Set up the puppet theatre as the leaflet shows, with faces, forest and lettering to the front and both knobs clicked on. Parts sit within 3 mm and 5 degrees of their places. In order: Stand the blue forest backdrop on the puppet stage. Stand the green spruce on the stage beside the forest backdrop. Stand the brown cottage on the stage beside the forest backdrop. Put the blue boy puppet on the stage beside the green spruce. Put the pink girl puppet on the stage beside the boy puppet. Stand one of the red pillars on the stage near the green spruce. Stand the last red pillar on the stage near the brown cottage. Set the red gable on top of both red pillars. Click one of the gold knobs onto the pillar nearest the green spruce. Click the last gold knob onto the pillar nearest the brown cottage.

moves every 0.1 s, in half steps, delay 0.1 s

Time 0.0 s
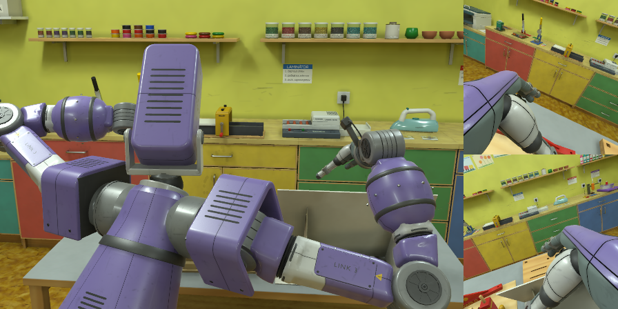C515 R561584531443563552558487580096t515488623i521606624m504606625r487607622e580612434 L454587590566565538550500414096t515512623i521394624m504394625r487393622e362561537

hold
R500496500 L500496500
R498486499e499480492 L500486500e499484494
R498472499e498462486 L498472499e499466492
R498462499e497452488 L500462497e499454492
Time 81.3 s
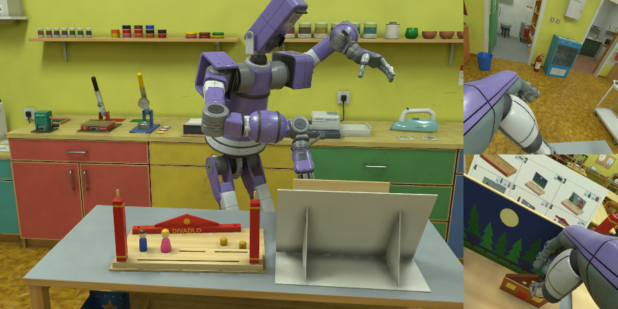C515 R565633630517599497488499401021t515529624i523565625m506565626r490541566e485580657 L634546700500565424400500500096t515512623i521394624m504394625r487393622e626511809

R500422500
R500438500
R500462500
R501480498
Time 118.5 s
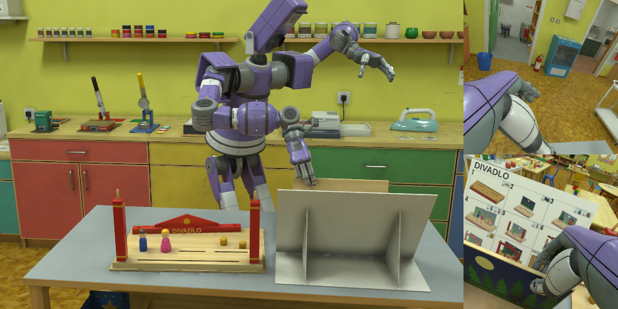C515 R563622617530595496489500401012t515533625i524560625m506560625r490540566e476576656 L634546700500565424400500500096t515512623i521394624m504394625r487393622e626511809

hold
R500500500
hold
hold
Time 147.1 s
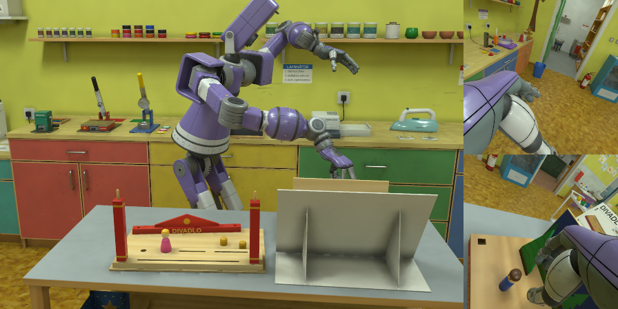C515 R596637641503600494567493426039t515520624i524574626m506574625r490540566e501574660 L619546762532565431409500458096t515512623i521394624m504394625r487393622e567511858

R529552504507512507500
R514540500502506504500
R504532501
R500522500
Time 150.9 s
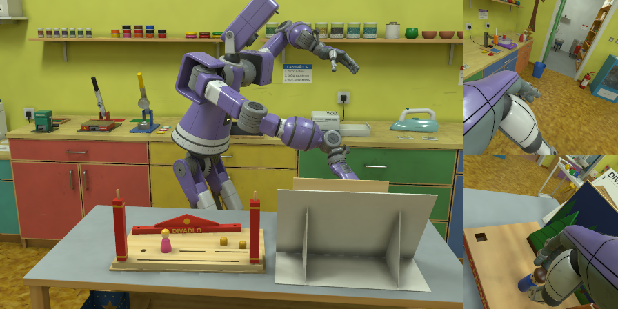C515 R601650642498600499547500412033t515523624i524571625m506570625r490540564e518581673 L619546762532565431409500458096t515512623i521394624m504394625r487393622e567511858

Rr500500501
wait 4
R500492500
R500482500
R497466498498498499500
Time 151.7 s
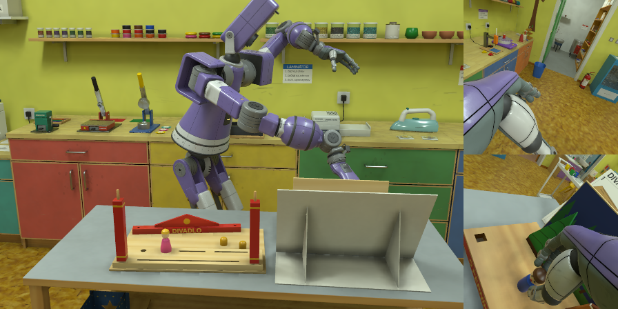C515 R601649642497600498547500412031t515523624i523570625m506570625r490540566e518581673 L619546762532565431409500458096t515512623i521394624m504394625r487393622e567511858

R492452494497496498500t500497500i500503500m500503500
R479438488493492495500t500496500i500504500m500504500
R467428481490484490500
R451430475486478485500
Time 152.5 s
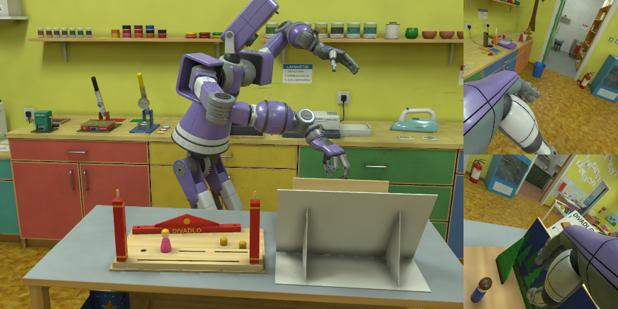C515 R586621632516597482565476428039t515520624i523574625m506574625r490540566e490570655 L619546762532565431409500458096t515512623i521394624m504394625r487393622e567511858

R447438472482476484500
R457452477487482488500
R470468483493488493500
R487486491496494495500
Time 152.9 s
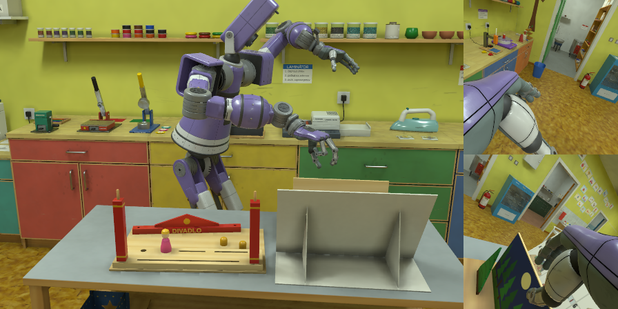C515 R576609626530592474572461442039t515520624i523574625m506574625r490540566e470565651 L619546762532565431409500458096t515512623i521394624m504394625r487393622e567511858

R497498498498498499500
hold
hold
B500499499
B500496494
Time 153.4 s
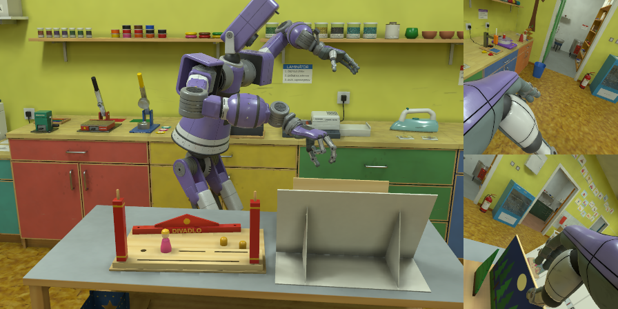C515 R575608626531591474572459444039t515520624i523574625m506574625r490540566e467564651 L619546762532565431409500458096t515512623i521394624m504394625r487393622e567511858

R501500498 B500491486
B499486476
B498480465
B497474457
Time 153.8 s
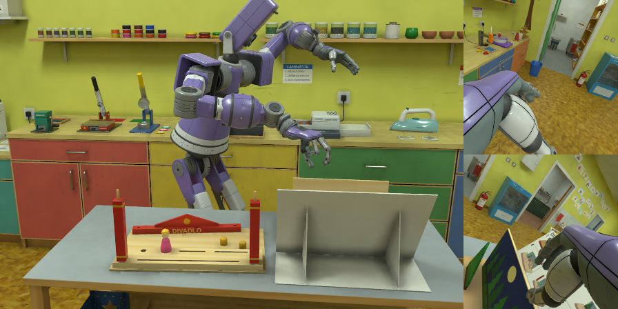C515 R567608620530591473570459441039t515520624i523574625m506574625r490540566e460564649 L617546754529565430408500462096t515512623i521394624m504394625r487393622e568511852

B497470450
B497468446
B497466442
B497465442
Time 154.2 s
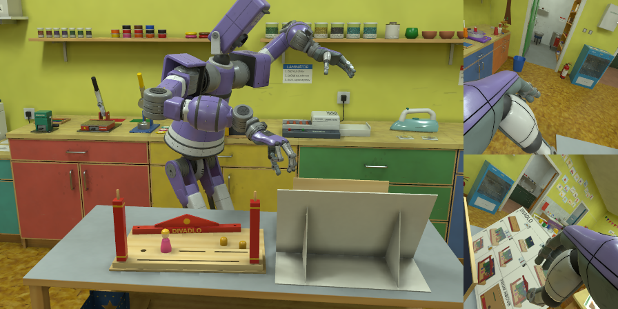C515 R535608599526591469561459432039t515520624i523574625m506574625r490540566e434564645 L604546726518565427403500476096t515512623i521394624m504394625r487393622e570511829

B496466443
B496468446
B497470449
B498474457
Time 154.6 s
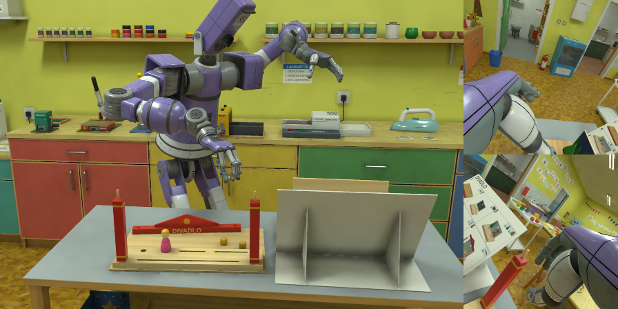C515 R493608582520591465548459422039t515520624i523574625m506574625r490540566e402564645 L583546694505565425400500493096t515512623i521394624m504394625r487393622e568511802

B498479464
B499484473
R502498504500500500500 B499490483
hold
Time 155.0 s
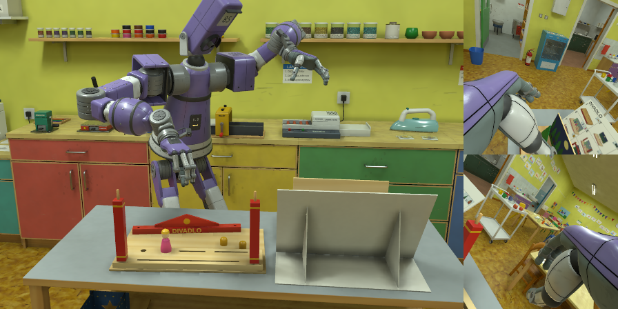C515 R465608575516591463539459417039t515520624i523574625m506574625r490540566e381564647 L567546676497565424400500504096t515512623i521394624m504394625r487393622e565511785

hold
hold
hold
hold
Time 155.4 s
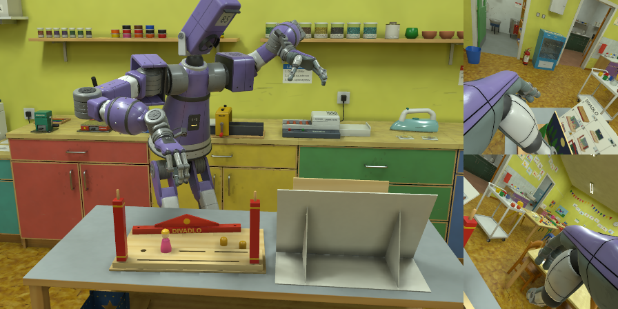C515 R463608575516591463538459417039t515520624i523574625m506574625r490540566e379564648 L566546675496565424400500506096t515512623i521394624m504394625r487393622e564511784

hold
hold
hold
R495514504504496501500
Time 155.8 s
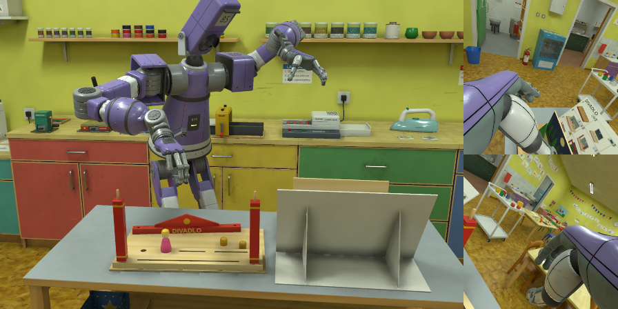C515 R463608575516591463538459417039t515520624i523574625m506574625r490540566e379564648 L566546675496565424400500506096t515512623i521394624m504394625r487393622e564511784

R487534508510494503500
R478556514518490506500
R473574517525484510500
R469586520527482510500
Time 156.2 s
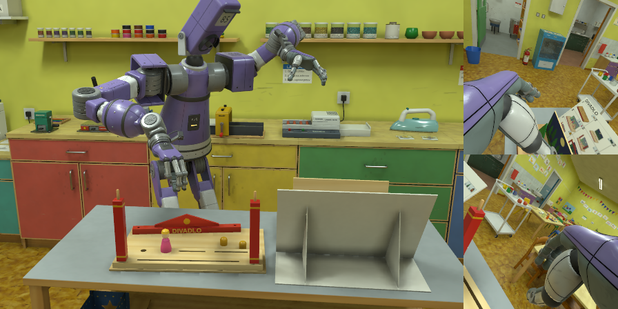C515 R460615577515594470542467416039t515520624i523574625m506574625r490540566e378564649 L565546675496565424400500506096t515512623i521394624m504394625r487393622e564511784

R467586518529482508500
R469584520527482510500
R472580519527482510500
R477564515521486508500
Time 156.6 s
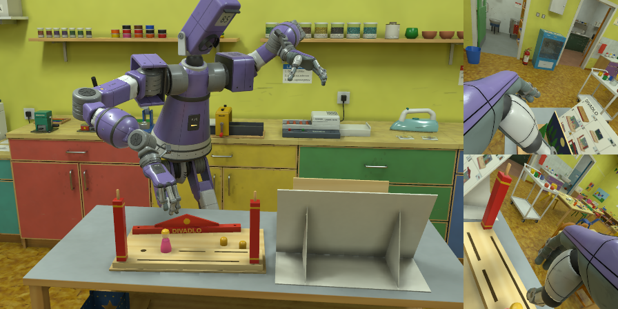C515 R454631581511599490554485417039t515520624i523574625m506574625r490540566e378565649 L565546675496565424400500506096t515512623i521394624m504394625r487393622e564511784

R486540510514492505500
R493520507
hold
R500500500
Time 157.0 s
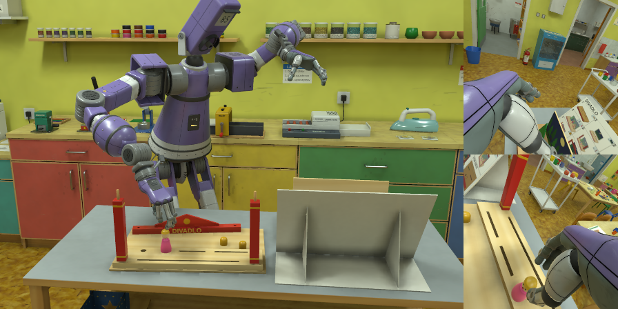C515 R449644585506600504562500421039t515520624i523574625m506574625r490540566e380567648 L566546675496565424400500506096t515512623i521394624m504394625r487393622e564511784

hold
hold
hold
R502500501
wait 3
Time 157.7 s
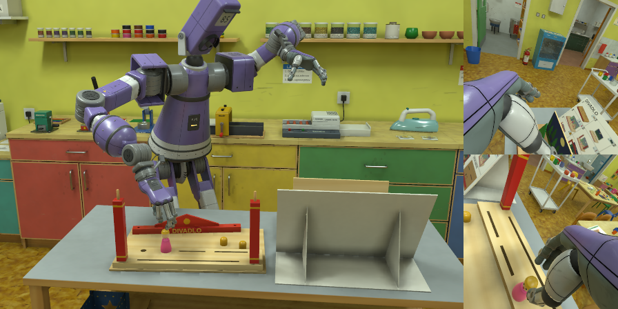C515 R449644585506600504561500421039t515520624i523574625m506574625r490540566e380567648 L566546675496565424400500506096t515512623i521394624m504394625r487393622e564511784

R500510500
R500520500
R500530500
R498538499
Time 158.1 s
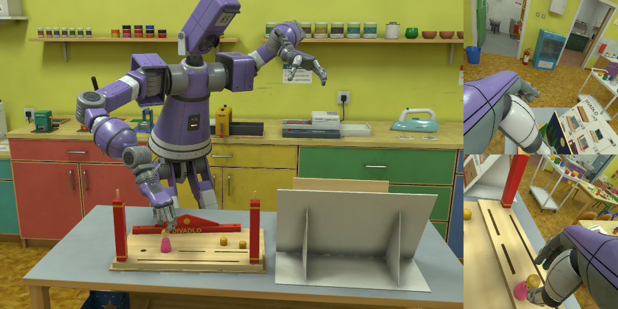C515 R449647585506600504562500421039t515520624i523574625m506574625r490540566e381568648 L566546675496565424400500506096t515512623i521394624m504394625r487393622e564511784

R500532500
R500518500
R500508500
hold
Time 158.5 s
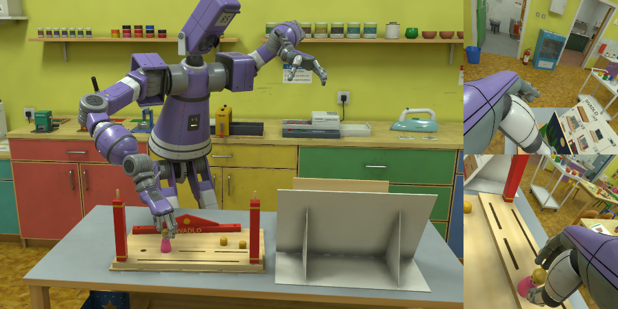C515 R449652585506600504562500421039t515520624i523574625m506574625r490540566e383571647 L566546675496565424400500506096t515512623i521394624m504394625r487393622e564511784

hold
Rt500504500i500497500m500497500
Rt500506500i500495500m500495500
hold
Rt500505500i500495500m500495500
Rt500504500i500495500m500495500
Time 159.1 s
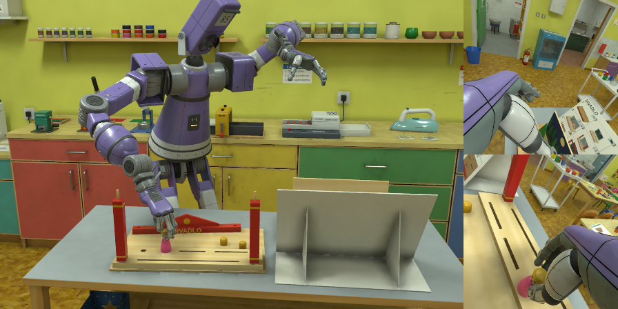C515 R449653585506600504562500421032t515524624i523571625m506571625r490540566e383571647 L566546675496565424400500506096t515512623i521394624m504394625r487393622e564511784

Rt500504500i500495500m500495500
Rt500504500i500495500m500495500
Rt500504500i500495500m500495500
Rt500504500i500495500m500495500
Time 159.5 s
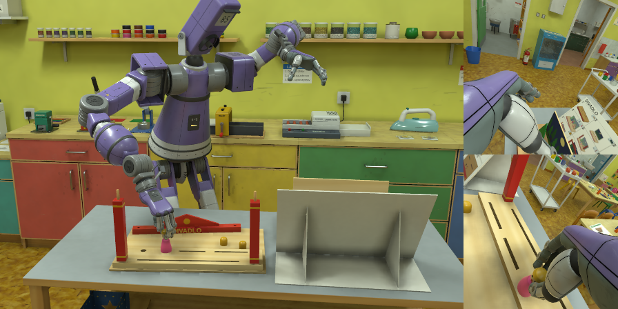C515 R449653585506600504562500421021t515528624i523565625m506565625r490540566e383571647 L566546675496565424400500506096t515512623i521394624m504394625r487393622e564511784

Rt500499500i500494500m501500500
Rt500505499i500498499m500499499
Rt500509497i499498498m500497498r500501498
Rt501509498i500500499m500497499r500500497
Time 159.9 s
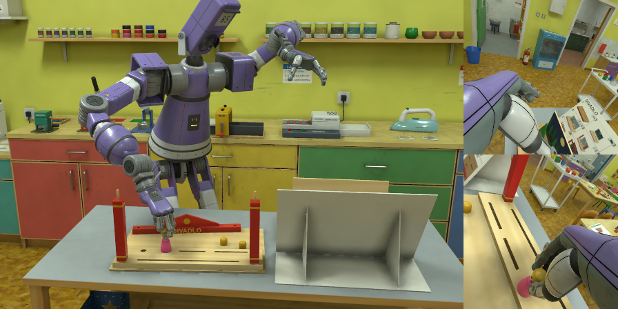C515 R449652585506600504562500421018t515528625i524560626m506562626r490540566e383571647 L566546675496565424400500506096t515512623i521394624m504394625r487393622e564511784

R500492500i500498499
R500482500t500506499i500496500m500496499r500500497e497486498
R503466502i499496499
R511454508501504498500r500501498
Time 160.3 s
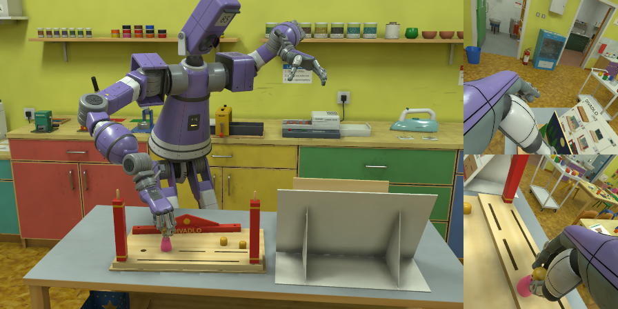C515 R449651585506600504562500421017t516531624i524562625m507563626r490540562e383570647 L566546675496565424400500506096t515512623i521394624m504394625r487393622e564511784

R528452520503512500500
R543456529502520501500t501507498r500501498
R546468528500522500500
R535482523500516500500t501508498
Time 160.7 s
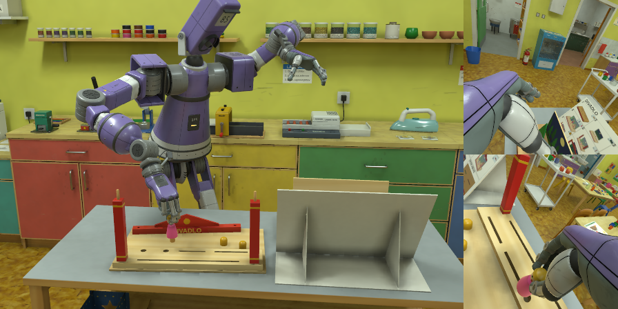C515 R455641589506600505555501416017t515530625i524561625m506562626r490541560e381566647 L565546675496565424400500506096t515512623i521394624m504394625r487393622e564511784

R520494514500510500500t501508498i499496499m500495498r500501499
Rr500501498
R500500500
hold
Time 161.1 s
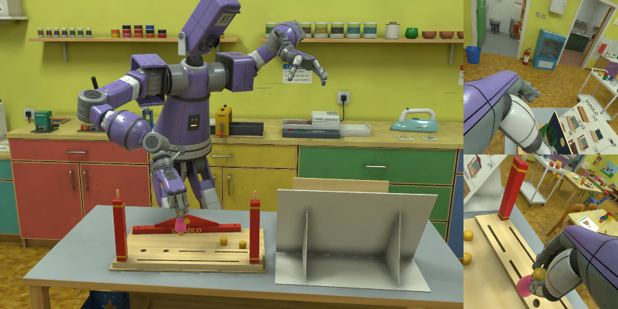C515 R460639592507600504547500412016t516530624i524561625m506562625r490542559e382567647 L566546675496565424400500506096t515512623i521394624m504394625r487393622e564511784

hold
B499503505
B497509514
B495515523
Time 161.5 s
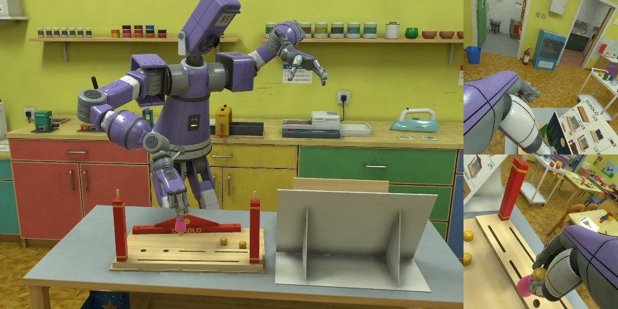C515 R460639592507600504547500412016t516530624i523561625m507562625r490543557e383566647 L566546675496565424400500505096t515512623i521394624m504394625r487393622e564511785

R505498503 B493520532
B491524539
B489528546
B488531551
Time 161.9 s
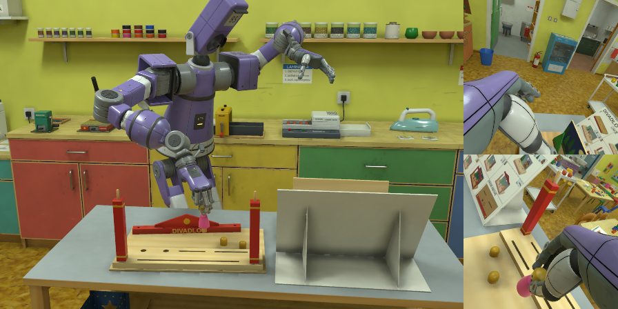C515 R481639600506600505556500417016t516530624i523561625m507562625r490543557e399566647 L578546693503565424400500496096t515512623i521394624m504394625r487393622e566511801

B487533555
B486534557
B487534555
B487533554
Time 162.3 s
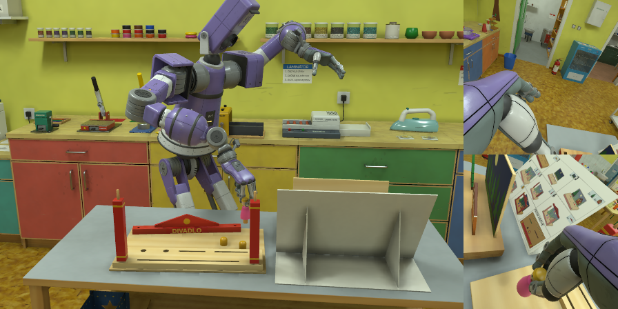C515 R515639619505600505569500427016t516530624i523561625m507562625r490543557e426566651 L596546727516565426402500479096t515512623i521394624m504394625r487393622e566511831

B488531552
B489528546
B491525540
B493520533
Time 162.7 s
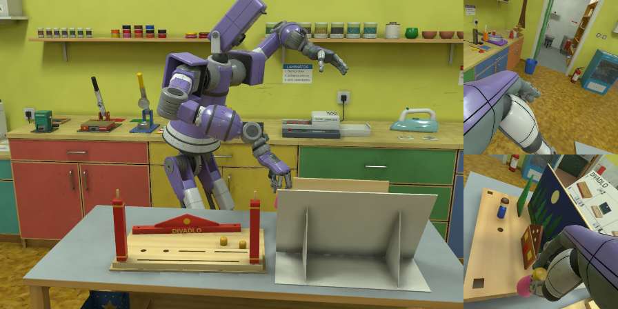C515 R543639642504600506579500439016t516530624i523561625m507562625r490543557e451566660 L606546761527565429407500464096t515512623i521394624m504394625r487393622e560511859

B494514525
B496508514
hold
hold
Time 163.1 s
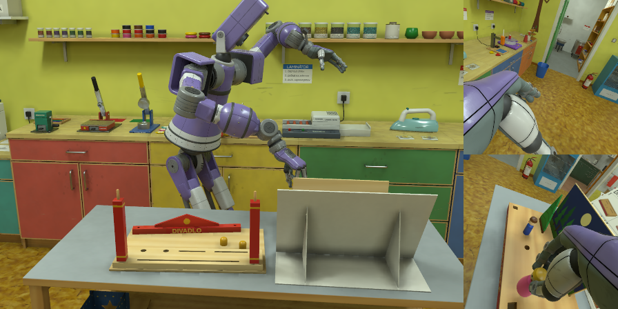C515 R556638654504600506584500445016t516530624i523561625m507562625r490543557e462566665 L610546778532565431409500458096t515512623i521394624m504394625r487393622e556511873

hold
hold
hold
hold
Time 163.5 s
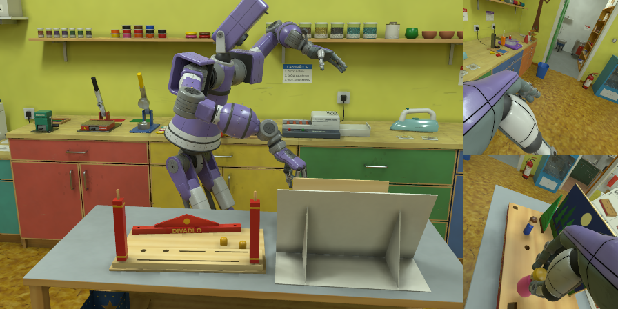C515 R556639654504600507584500445016t516530624i523561625m507562625r490543557e462566665 L609546777532565432410500457096t515512623i521394624m504394625r487393622e556511873

hold
R504500498
R517500493500506500500
R538500488500514500500
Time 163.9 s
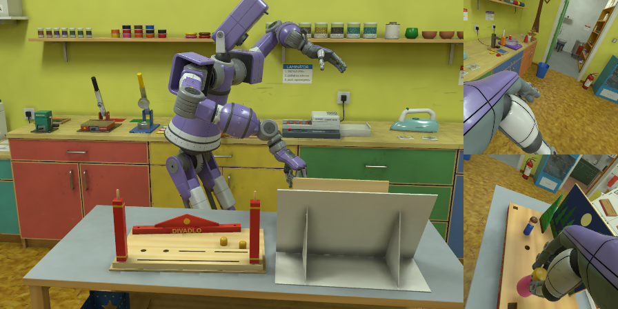C515 R556639654504600506584500445016t516530624i523561625m507562625r490543557e462567665 L609546778532565432410500457096t515512623i521394624m504394625r487393622e556511873

R564502479499522502500
R585502470496530502500
R595502467496532502500
R592506467497532500500
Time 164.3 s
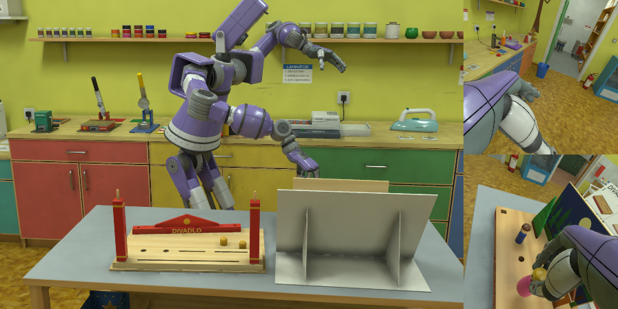C515 R569639649504600505574500433016t516530624i523561625m507562625r490543557e477569667 L609546778533565432410500457096t515512623i521394624m504394625r487393622e556511873

R573512474497526500500
R552520483497518500500
R523522492497510500500
R507518497
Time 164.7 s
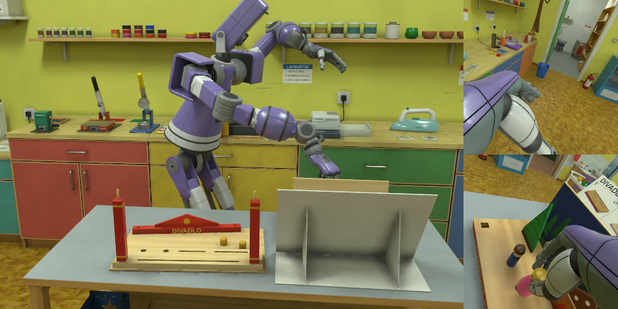C515 R585642644504600503560500420016t516530624i523561625m507562625r490543557e497573676 L609546778533565432410500457096t515512623i521394624m504394625r487393622e556511873

R498510499
hold
R500502500
hold
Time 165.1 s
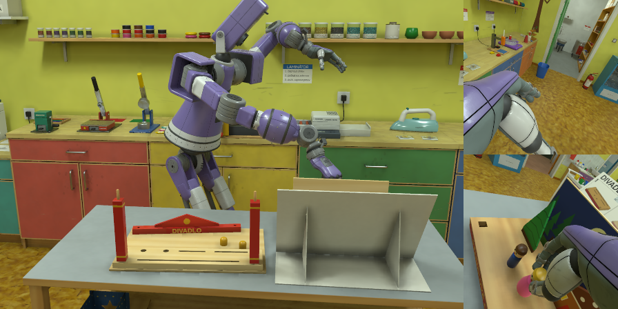C515 R586644644504600502559500419016t516530624i523561625m507562625r490543557e499574677 L609546778532565432410500457096t515512623i521394624m504394625r487393622e556511873

hold
hold
R501502498
R501506498500498500500
R501508498
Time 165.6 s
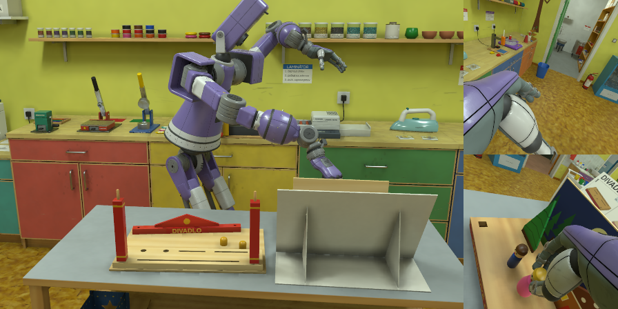C515 R586644643504600502559500419016t516530624i523561625m507562625r490543557e499574677 L609546778532565432410500457096t515512623i521394624m504394625r487393622e556511873

R498508499
R500508500t500508498i500497499
R500506500
hold
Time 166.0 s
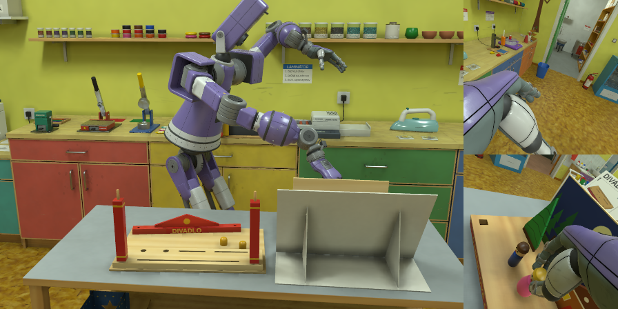C515 R586646643504600502559500419016t516530624i524561625m507562625r490543557e499575678 L609546778532565432410500457096t515512623i521394624m504394625r487393622e556511873

hold
R500504500
R500508500
R500512500501500498500
R500514500501502498500
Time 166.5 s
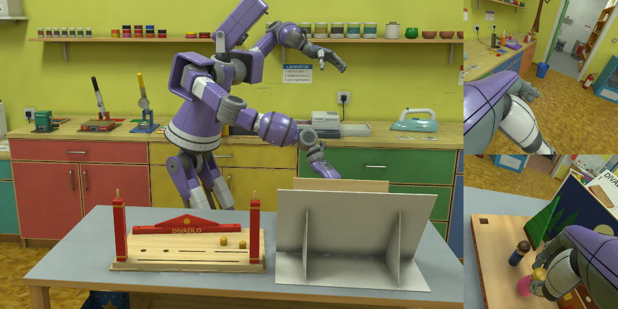C515 R586647643504600502559500420016t516530624i524561625m507562625r490543557e500576678 L609546778532565432410500457096t515512623i521394624m504394625r487393622e556511873

R500512500
R502510501t500506499i500498500m499496499
R500506500t500502500i500499500m500499500
Rt500499500i500501500m500501500
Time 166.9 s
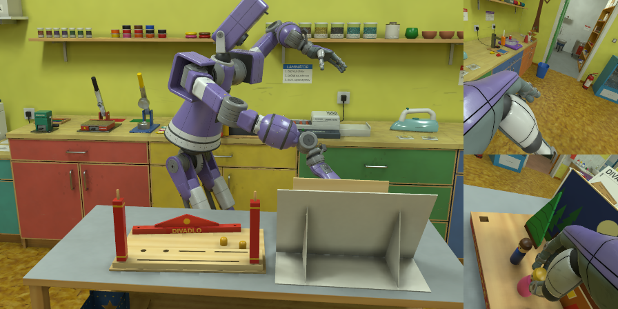C515 R586650643505600503559500419016t516530624i524561625m507562625r490543557e500577679 L609546778532565432410500457096t515512623i521394624m504394625r487393622e556511873

Rt500499500
Rt500498500i500502500m500502500
Rt500498500i500503500m500503500
Rt500494500i500507500m500507500r500499501
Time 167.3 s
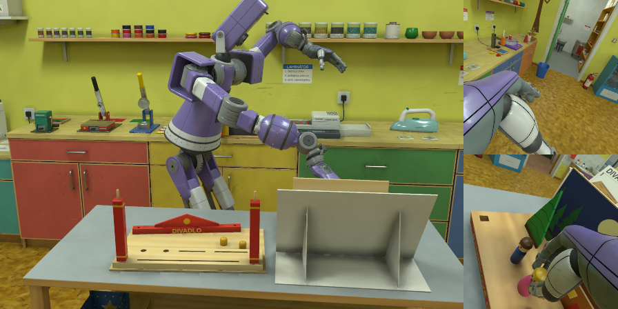C515 R586650643505600503559500419020t516528625i524563626m506564626r490543557e500577679 L609546778532565432410500457096t515512623i521394624m504394625r487393622e556511873

Rt500495500r500498505
Rr500499505
Rr500499506
Rr500499504
